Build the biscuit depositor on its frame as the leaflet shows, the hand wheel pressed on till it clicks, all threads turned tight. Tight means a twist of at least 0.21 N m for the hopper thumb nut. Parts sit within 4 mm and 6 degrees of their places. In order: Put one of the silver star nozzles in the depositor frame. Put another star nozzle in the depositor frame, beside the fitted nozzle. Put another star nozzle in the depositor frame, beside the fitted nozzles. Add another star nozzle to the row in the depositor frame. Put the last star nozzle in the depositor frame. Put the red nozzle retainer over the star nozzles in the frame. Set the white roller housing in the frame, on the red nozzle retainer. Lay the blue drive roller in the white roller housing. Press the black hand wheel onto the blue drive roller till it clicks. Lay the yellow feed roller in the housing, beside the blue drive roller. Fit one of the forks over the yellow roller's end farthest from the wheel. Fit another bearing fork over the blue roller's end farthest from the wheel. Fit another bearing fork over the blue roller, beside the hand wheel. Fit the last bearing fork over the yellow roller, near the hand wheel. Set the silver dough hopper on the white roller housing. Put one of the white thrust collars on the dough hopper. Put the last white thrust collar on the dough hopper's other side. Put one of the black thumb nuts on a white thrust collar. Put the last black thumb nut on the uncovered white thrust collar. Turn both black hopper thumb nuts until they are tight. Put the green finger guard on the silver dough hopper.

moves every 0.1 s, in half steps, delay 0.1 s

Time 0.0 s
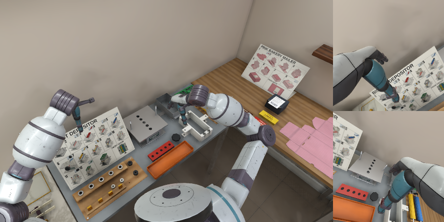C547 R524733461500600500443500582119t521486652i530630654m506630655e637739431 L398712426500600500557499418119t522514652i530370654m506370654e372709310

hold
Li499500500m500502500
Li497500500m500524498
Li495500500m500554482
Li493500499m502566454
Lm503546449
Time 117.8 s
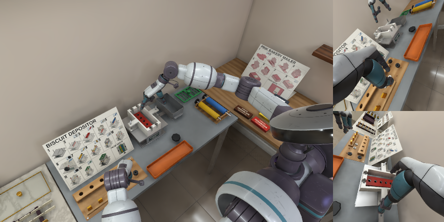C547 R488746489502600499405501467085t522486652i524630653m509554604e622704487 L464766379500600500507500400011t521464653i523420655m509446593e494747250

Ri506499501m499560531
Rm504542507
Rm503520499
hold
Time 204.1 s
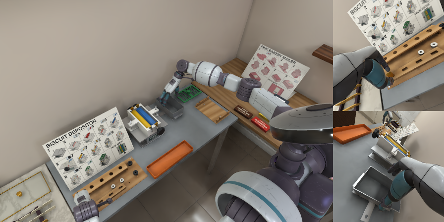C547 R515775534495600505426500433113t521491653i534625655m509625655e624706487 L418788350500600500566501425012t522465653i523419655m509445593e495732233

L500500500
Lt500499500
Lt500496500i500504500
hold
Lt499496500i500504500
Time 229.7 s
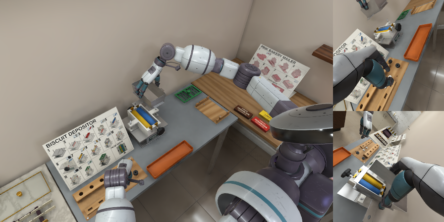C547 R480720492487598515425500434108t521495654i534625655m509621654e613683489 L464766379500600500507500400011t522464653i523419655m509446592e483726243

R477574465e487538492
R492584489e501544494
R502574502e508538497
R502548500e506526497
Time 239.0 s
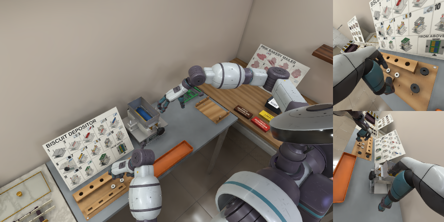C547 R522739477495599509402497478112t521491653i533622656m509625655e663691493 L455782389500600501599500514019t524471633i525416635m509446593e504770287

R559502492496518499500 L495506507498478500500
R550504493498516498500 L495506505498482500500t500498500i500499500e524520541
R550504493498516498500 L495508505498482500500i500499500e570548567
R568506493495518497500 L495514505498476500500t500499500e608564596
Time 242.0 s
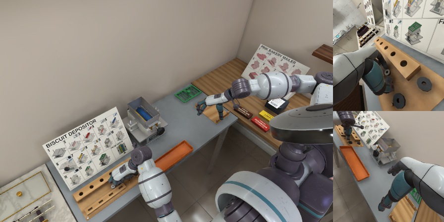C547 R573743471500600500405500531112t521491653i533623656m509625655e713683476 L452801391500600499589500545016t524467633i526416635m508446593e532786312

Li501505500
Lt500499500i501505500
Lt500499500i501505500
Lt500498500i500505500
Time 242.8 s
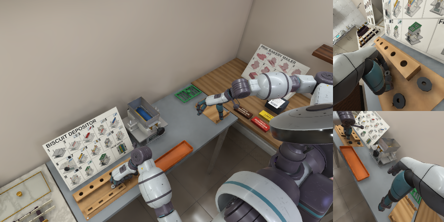C547 R573743471500600500405500531113t521491653i533623656m509625655e713683476 L452801391500600499589500545007t524463633i527425635m508446592e532786312

Lt501494498i501505498m500500496
L500482500t500495499m500500496
L500456500m500500496
R500500500 L501426504500502500500t500497499m500500496
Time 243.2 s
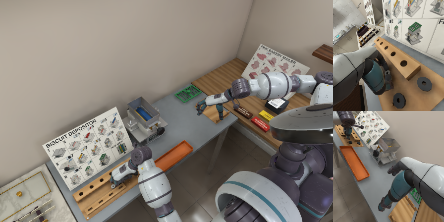C547 R573743471500600500405500531113t521491653i533623656m509625655e713683476 L452799391500600499589500545005t525462633i527425635m509446587e532786312

L503408510t500498500i500503499m500500496e489490550
L507400521498506500500t500498499m500499497e525496592
L515400532498512498500t500497499i500504498e546494619
L521406548498516498500t500496498i501505498m500499498e540486618
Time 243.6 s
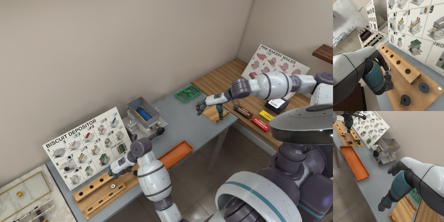C547 R573743471500600500405500531113t521491653i533623656m509625655e713683476 L452781393500600500590501543006t524462633i527425636m509446582e532784323

L525412561498520500500m500499498e526478603
L528426573498526502500t500495498i501506497m500499498e514476585
L529438583500528502500t500496499i501504498e501476568
L532450588500530500500t500497499e491476554
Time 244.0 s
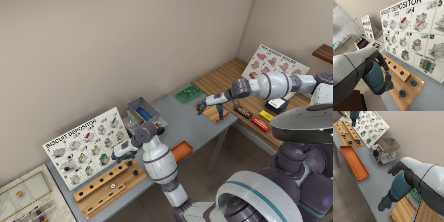C547 R573743471500600500405500531113t521491653i533623656m509625655e713683476 L457762406500600499596500529006t524462633i527426636m509444580e538780345

L535458596500534500500t500498500i500503499m500501502e481474541
L538466598500534500500t500497499i500503498e472476530
L538472598502534500500i500504498e463476525
L538472598502534498500t501496499e459472526
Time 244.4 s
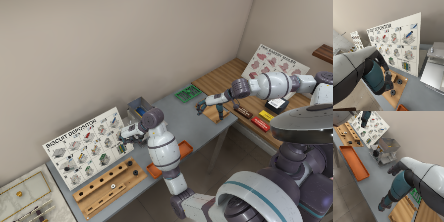C547 R573743471500600500405500531113t521491653i533623656m509625655e713683476 L465753426499600498600501506006t524462633i527426636m509445581e534775355

L538470598502534498500i501505498m500499499e455466524
L538470598504534499500t500495498m500499498e468466533
L536472598504536499500i501506497e479468539
L538472598502536498500m500500498e469462537
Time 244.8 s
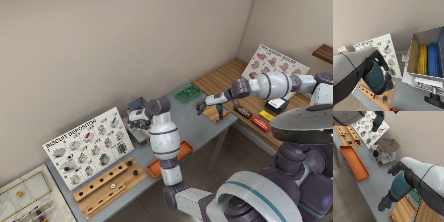C547 R573743471500600500405500531113t521491653i533623656m509625655e713683476 L473747447499600498598501480006t525462633i527426636m509444580e525768361

L538470598502534498500t500494498i501507497e471458540
L538472598504534497500e467454537
Ri500502499 L538474598504534497500e469454537
L536472598504534499500e460446534
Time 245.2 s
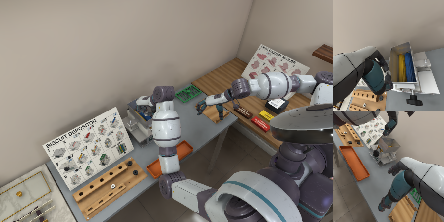C547 R573743471500600500405500531113t521491653i533623656m509625655e713683476 L481741468499600498590500456006t524462633i527426636m509444579e519759370

Ri500503499 L538478600504536497500e447436527
Ri501506498 L537500596504534497500e437438515
L535526590504532497500e440444504
L523562567504524497500e446464487
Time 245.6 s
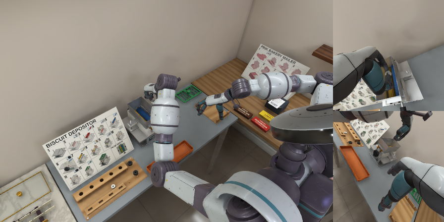C547 R573743471500600500405500531112t521491653i533621656m509625655e713683476 L490738491498600498574500433006t524462633i527426636m509444579e505742377

Ri500505498 L514582541506514497500e466492476
L506582517503508495500
L503564504
L500536500504500497500
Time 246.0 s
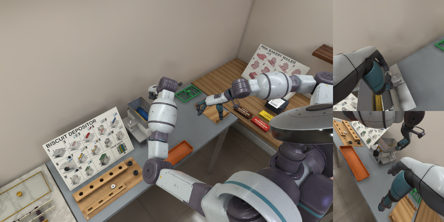C547 R573743471500600500405500531112t521491653i533621656m509625655e713683476 L493753499499600498567499425006t524462633i527426636m509444579e502742374

Lt500495498i501505497
Lt501497499i501504498m500500501
Lm500500503
L500502500t500497499m500501504
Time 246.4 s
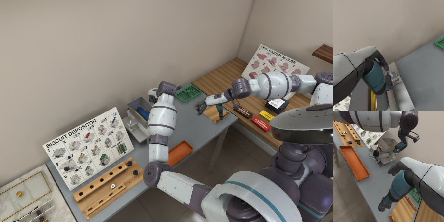C547 R573743471500600500405500531112t521491653i533621656m509625655e713683476 L493756499499600499567500426006t524462633i527426636m509444579e502743373

L500502502505500505500
L499504504512500511500
L499506504514500512500
L498504502514500512500m500500501
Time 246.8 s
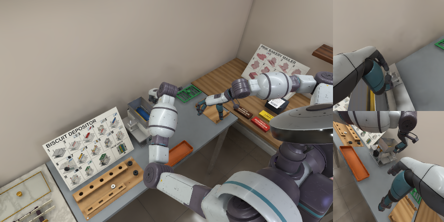C547 R573743471500600500405500531112t521491653i533621656m509625655e713683476 L493757500496600503567505426006t524462633i527426636m509445583e502745371

L498504502509500509500
L500506500
L500506500
L500508500
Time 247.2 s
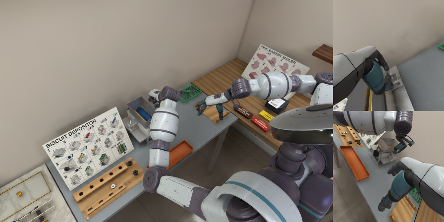C547 R573743471500600500405500531112t521491653i533621656m509625655e713683476 L492758500490599510566514426006t524462633i527426636m509445583e502748368

L500508500
L500506500
L500506500
L500508500
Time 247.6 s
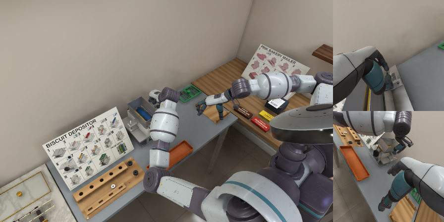C547 R573743471500600500405500531112t521491653i533621656m509625655e713683476 L492759501490599510566514426006t524462633i527426636m509445583e503748368

hold
hold
hold
hold
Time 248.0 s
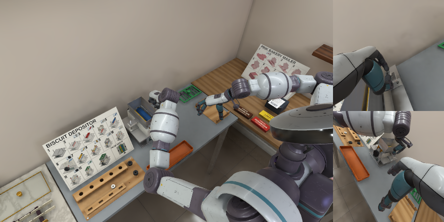C547 R573743471500600500405500531112t521491653i533621656m509625655e713683476 L492760501490599510566514426006t524462633i527426636m509445583e503749368

L500510500
L500520500
L500524500
L500518500
L500512500
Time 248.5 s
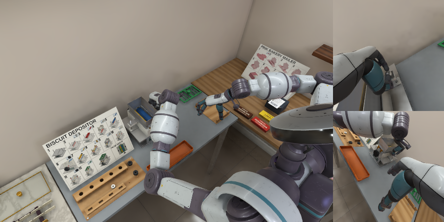C547 R573743471500600500405500531112t521491653i533621656m509625655e713683476 L492764501490599510566514426006t524462633i527426636m509445583e504750367

hold
hold
hold
Lt500499500i500502499
Lt501500500i500501500
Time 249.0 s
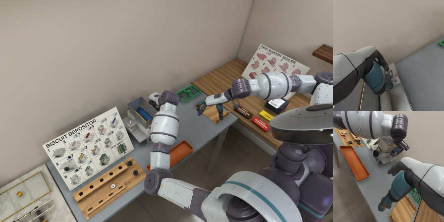C547 R573743471500600500405500531112t521491653i533621656m509625655e713683476 L492765501490599510566514426006t524462633i527426636m509445583e504750366

Lt500501500i500499500
hold
Lt500501500i500498500
Lt500502500i500498500
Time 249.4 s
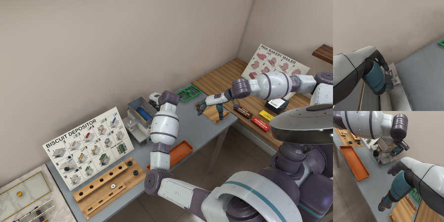C547 R573743471500600500405500531112t521491653i533621656m509625655e713683476 L492765500490599510566514426007t524463634i527425636m509445583e504750366

Lt500505500i500495500
Lt500508500i499491499m500500505
Lt500506500i499491499m500500507
Lt500502500m500500507
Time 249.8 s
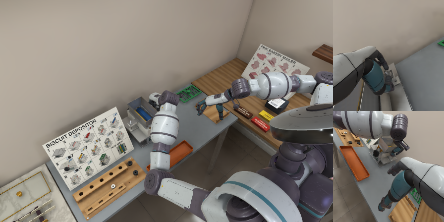C547 R573743471500600500405500531112t521491653i533621656m509625655e713683476 L492765501490599510566514426015t524468634i527420636m509445585e504750366

Lt500499500i499498500
Lm500500502
L500484500m500500501e490490503
L500458500m500500501
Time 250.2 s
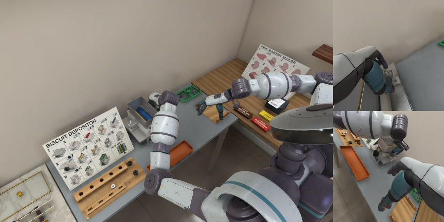C547 R573743471500600500405500531112t521491653i533621656m509625655e713683476 L492765500490599510566514426019t524470633i525414635m509446592e503750367

L497428496500502502500
L497406490500504500500
L488400473498510500500
L479406452498518502500e450466476
